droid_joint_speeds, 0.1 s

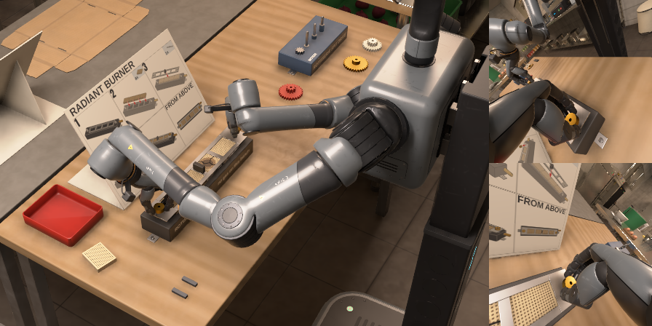R joints 25 2 -45 92 -19 -115 97, 522 -47 905, 0 0 -100, 56 -83 0, 19, tips 17 27 123, 25 61 124, 6 63 124, -13 40 65. L joints 36 50 -27 78 95 -101 -95, 537 295 905, 0 0 -100, 49 87 0, 19, tips 17 -27 124, 25 -62 125, 6 -63 125, -13 -40 64. Torso joints 707. Camera -266 1338 2277, 35 -64 -69, -88 -48 0

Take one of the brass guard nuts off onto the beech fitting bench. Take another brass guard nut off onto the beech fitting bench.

[-0.19, 0.54, -0.24, 0.69, 0.24, 0.60, -0.97, 0.96, 0.000, 0.000, 0.000, 0.000, 0.000, 0.000, 0.000, 0.000, 0.000, -0.001, 0.006, -0.016, -0.51, 0.21, 0.39, 0.52, 0.01, 0.69, 1.10, 0.96, 0.002, -0.019, -0.002, 0.000, 0.000, 0.000, 0.000, 0.013, -0.010, 0.000, -0.001, -0.022, 0.000]
